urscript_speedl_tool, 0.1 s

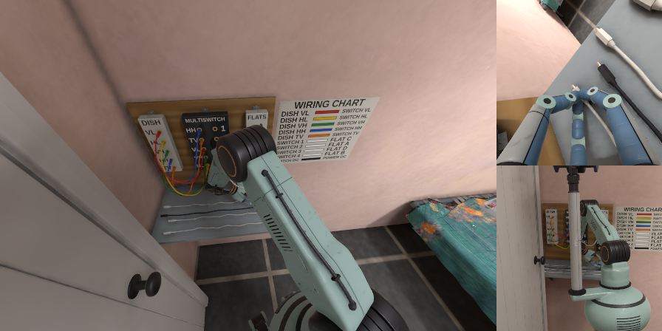R 36 684 497, 67 70 23, -66 71 -24, 0, tips 0 -4 145, 8 3 146, -10 3 146. Base. Head -25 43. Camera 1544, 0 69 73, 100 0 0

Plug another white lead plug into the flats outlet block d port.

speedl(in_tool([0.000, -0.004, -0.004, 0.00, 0.00, 0.00]), a=5)
rq_move(242)
set_thumb([0.000, 0.000, 0.000])
set_index([-0.010, -0.005, -0.010])
set_middle([0.010, -0.006, -0.010])
set_base([0.000, 0.000, 0.00])
set_head([0.00, 0.00])
